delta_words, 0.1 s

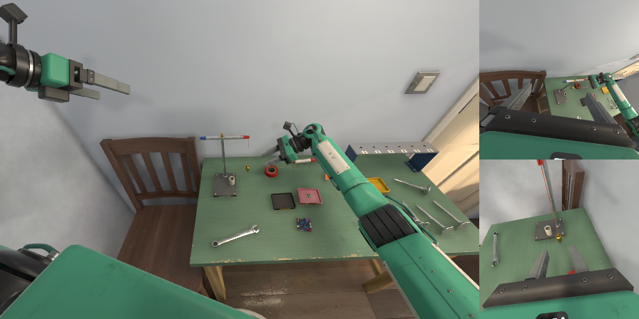R 107 547 557, -82 58 -2, -3 -1 100, 43. L -308 197 429, 45 61 65, 89 -28 -35, 110. Camera 660, 0 70 71, 100 0 0

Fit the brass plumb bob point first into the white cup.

R left 12 down 15 tipaway 0 L right 0 tipaway 0
